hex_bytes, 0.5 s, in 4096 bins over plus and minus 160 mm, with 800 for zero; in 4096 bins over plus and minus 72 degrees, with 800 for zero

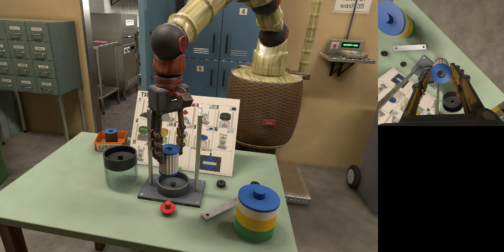R -42 341 620, 0 100 1, -83 1 -56, 52. Camera 572, 1 40 92, 100 -4 0

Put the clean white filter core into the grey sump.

40E503A44800800800B08
